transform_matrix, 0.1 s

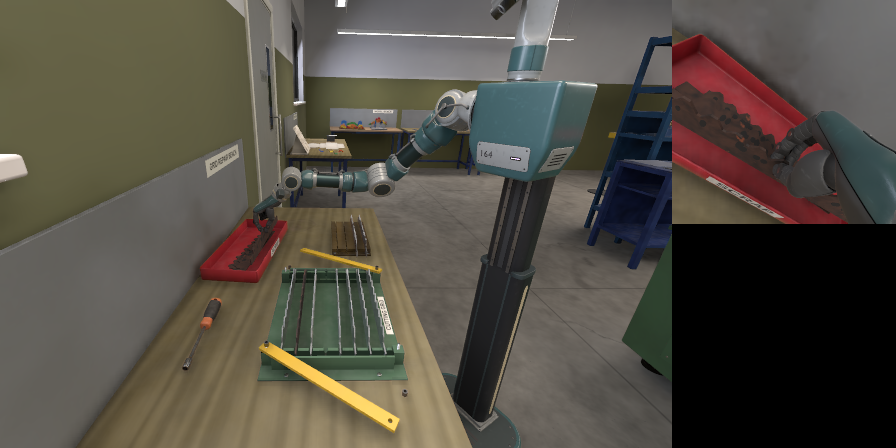R 519 -590 89, -1 -1 -100, 82 -58 0, 0, tips 16 44 123, 24 55 125, 6 55 124, -10 43 56, -22 41 51. Base. Camera 857 453 553, -49 -79 -38, -85 52 2
matrix: 0.575 0.818 -0.008 0.519 0.818 -0.575 -0.006 -0.590 -0.010 -0.003 -1.000 0.089; gripper: 0.000; thumb: 0.016 0.044 0.123; index: 0.024 0.055 0.125; middle: 0.006 0.055 0.124; ring: -0.010 0.043 0.056; little: -0.022 0.041 0.051
base: 0.000 0.000 0.000

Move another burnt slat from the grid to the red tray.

matrix: 0.575 0.818 -0.007 0.519 0.818 -0.575 -0.012 -0.588 -0.013 0.001 -1.000 0.057; thumb: 0.023 0.087 0.092; index: 0.017 0.029 0.111; middle: 0.004 0.032 0.109; little: -0.021 0.041 0.051
